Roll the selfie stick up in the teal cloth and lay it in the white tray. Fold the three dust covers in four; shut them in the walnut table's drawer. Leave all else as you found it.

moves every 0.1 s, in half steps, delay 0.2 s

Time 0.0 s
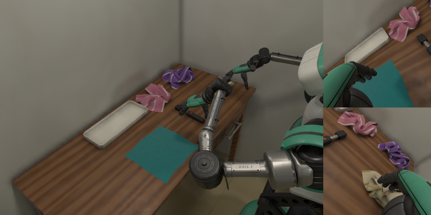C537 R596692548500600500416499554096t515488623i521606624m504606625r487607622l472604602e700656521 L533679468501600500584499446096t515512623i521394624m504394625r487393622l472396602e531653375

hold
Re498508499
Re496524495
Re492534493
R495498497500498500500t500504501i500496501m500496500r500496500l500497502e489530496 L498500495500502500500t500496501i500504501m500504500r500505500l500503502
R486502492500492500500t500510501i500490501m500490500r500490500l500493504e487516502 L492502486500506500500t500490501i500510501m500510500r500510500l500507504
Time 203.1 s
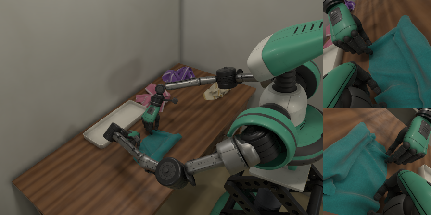C537 R482724492504600497442500418009t515530624i515565625m506544574r490540566l478539559e573662518 L463726460509599494461498408005t515468625i516438626m506457574r490460566l478461560e505671386

R498504499t500504500i501495500 Lt500496500i501506500
R498504499t499504500i500495500 L501506503t500494500i501505500
R500506500t499504500i500494500 Li501506500
Rt500504500i501494500 Lt500493500i501506499
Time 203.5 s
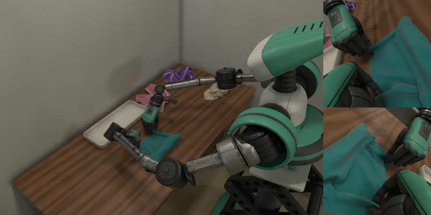C537 R482724492504600496442499418003t516534624i516560626m506544574r490540566l478539559e573662517 L463726461509599494461498408000t515462625i516444626m506457574r490460566l478461560e505671386

Rt500505500i501493499 L500504500t500498499i501507498
R501506503t500505500i501493498 Lt500489496i501512496m500500499
Rt500505500i501493498 Lt501481492i503520492m500500497r500500497l501500497
Rt500507499i500498499 Lt502474489i504525489
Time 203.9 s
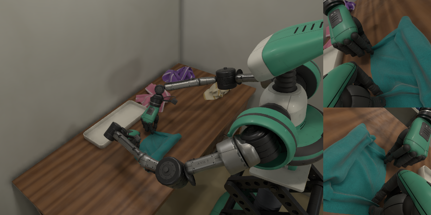C537 R481724492504600496442499418000t515539625i516555626m506544574r490540566l478539559e572662517 L463725462509599494461498408000t515460626i517445627m506457574r490460566l478461560e505671386

Rt501509497i502490497m500500499r500500499 Li505525489m500500497r500500497
Rt501517493i503481493m500500497r500500497l501500498 Lm500500497r500500497l501499497
R502502501t503523490i505474489 L503500499m500500497
R505496498m500500497r500500497l501501497 L504494497502500501500m500500497r500500497
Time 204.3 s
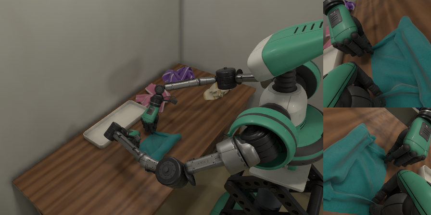C537 R482724492504600497442500418000t515541625i516556626m506544574r490540566l478539559e572662517 L463726462509599494461498408000t515460625i516447626m506457571r490460563l479461557e505671386

R506486497502500501500m500500497r500500497 L507486495503500504500m500500497r500499497l500500498
R510474494t502524490m500500497l501500498 L511474492503500504500m500500497l500500498
R514468492503500502500m500500497r500500497l500500498 L512468491503500504500m500500497r500499497l500500498
R514468492m500500497l500500498 L512466491504500505500m500500497l500499498
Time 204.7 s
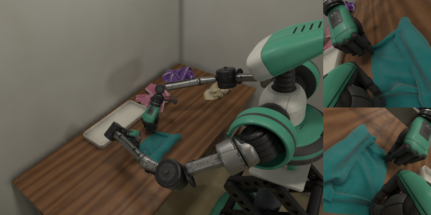C537 R482723491504600497442500418000t515540625i516554626m506544570r490540562l479540556e574662519 L464724461507600495461498408000t515460625i516447626m506456567r490459560l479460554e505672384

R513468493502500501500m500500497r500501497l500500498 L512468491504500505500m500499498r500499498
R514466492501500503500m500500497r500501497l500501498 L512468491503500504500
R514466492501500503500m500500497l500501498 L514468492503500504500m500499499r499499499l500499499
R514468492501498503500r500501498 L514468492504500505500r499499499
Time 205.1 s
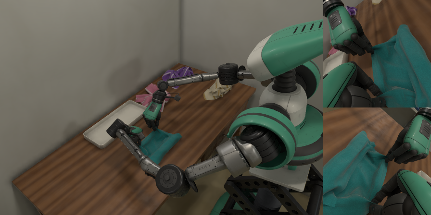C537 R485716490503600499442501418000t515540625i516554626m506544566r490540559l479540554e577660524 L466717459504600497461499408000t515460625i516447626m506456564r490458557l479459551e506671377

R517472491503498504500m500501498l500501499 L516470488504500505500
R520474488504500505500r500501499l500501499 L520474486503500506500
R522478485505500507500r499502499e519484527 L522478485505500507500
R526482482507500508500 L526482482507500508500
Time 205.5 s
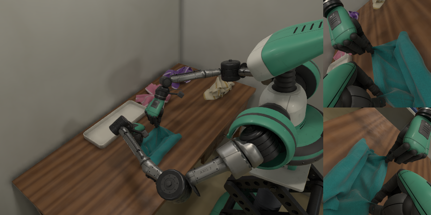C537 R489708487499600501443500418000t515540625i516554626m506545563r490542556l478541551e581657530 L470710457499600500461500408000t515460625i516447626m506455563r490457556l478458551e507669369

R529484482507500508500 L529484482506500510500
R529484482506500510500 L529484482506500510500
R529484482506500510500 L529484482507500508500
R529484482506500510500 L529484482508500509500
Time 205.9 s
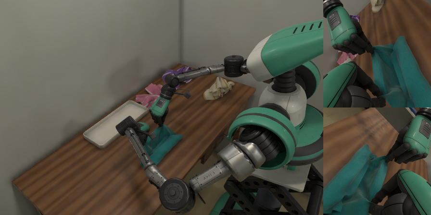C537 R493705484494600505443501418000t515540625i516554626m506545563r490543556l478542551e585655535 L474706454493600504461501408000t515460625i516447626m506455563r490457556l478458551e509668361

R529488482506500510500 L529488482508500511500
R529490482506500510500 L530492480506500510500
R529496482508500511500 L530496480506500510500
R530502483508500511500 L530502480508500511500e522464453
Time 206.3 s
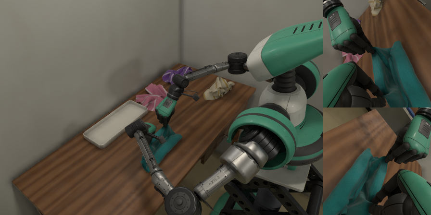C537 R499702480486598510442500418000t515540625i516554626m506545563r490543556l478542551e590653539 L480703450485598510461503408000t515460625i516447626m506455563r490457556l478458551e513665351

R531508481508500511500 L530508480508502511500
R531510481508500511500 L530512480508502511500
R530512483509500512500 L530512480509500512500
R531514481509498512500 L530512480509500512500
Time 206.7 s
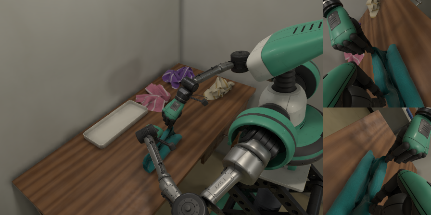C537 R505702476477596515442499418000t515540625i516554626m506545563r490543556l478542551e594653542 L486703446477596515460505408000t515460625i516447626m506455563r490457556l478458551e518658341

R530514480508500511500e511508504 L530514480508500511500
R529516482508500511500e511508504 L529516482507500513500
R527518485508500514500 L526520482508500514500
R524522486510500515500 L524524486509500512500
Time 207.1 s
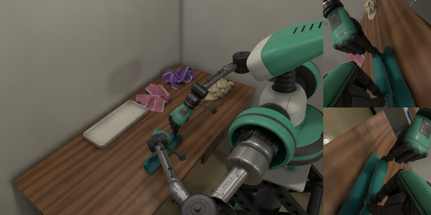C537 R511704472469593521443499418000t515540625i516554626m506545563r490543556l478542551e597655543 L493706442468592521459507409000t515460625i516447626m506455563r490457556l478458551e523647333

R522526485510500515500 L521528487508500514500
R521528487510500515500 L520528486510500515500
R520530488509498512500 L519528487510500515500
R518528489509498512500 L516528488508498514500
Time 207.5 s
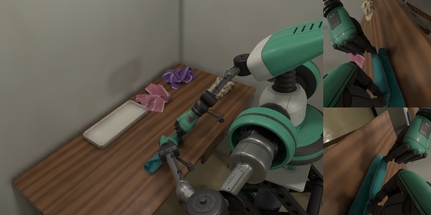C537 R516709469459587528443499418000t515540625i516554626m506545563r490543556l478542551e600660543 L497711439459587527459509409000t515460625i516447626m506455563r490457556l478458551e526638330

R515528490508500514500 L514528492508500511500
R510530494508500511500 L508530493506500510500
R504530497505500507500 L504530497504500509500
R499526502504500505500 L499526502503500506500
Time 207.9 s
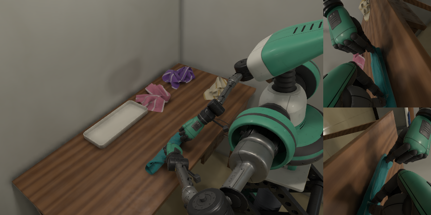C537 R520715467450580533443499418000t515540625i516554626m506545563r490543556l478542551e602666542 L501716437451580533458511410000t515460625i516447626m506455563r490457556l478458551e527636329

R498520503503500504500 L499520502503500504500
R499512502 L497512501
R500506500
L501502498
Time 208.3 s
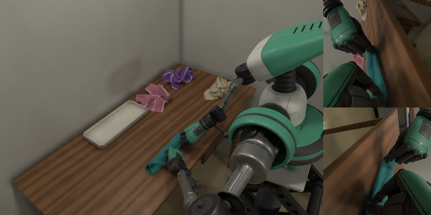C537 R520721467447577535443499418000t515540625i516554626m506545563r490543556l478542551e604671541 L501722437447577535457511410000t515460625i516447626m506455563r490457556l478458551e527641329

hold
L500500500
hold
hold
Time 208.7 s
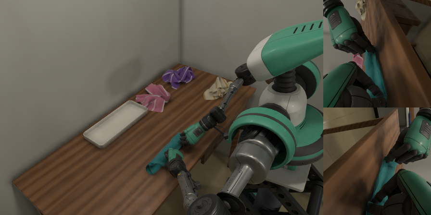C537 R520721467447577535443499418000t515540625i516554626m506545563r490543556l478542551e604671540 L501723437447577535457512410000t515460625i516447626m506455563r490457556l478458551e527641329

hold
R503500504t502521491i504478490m500500501r500500501 L499500497t502477490i504522490r500500501l500500501
R506500506t501509495i502490495m500499504r500498504l501499503 L499500493t501489495i502510496m500501504r500501502l501502502
R507500504t500493499i500505499m500497508r501497508l501497505 L500500491t500505499i499494499m500500506r500502506l501503505
R507500504t500487500i499511499m500499507r500498505l501498507 L500500491t500512499i499488499m500502508r501503507l501502507
R508500507t500484501i499512500 L499500490t500515500i498487499m500502505r500501507
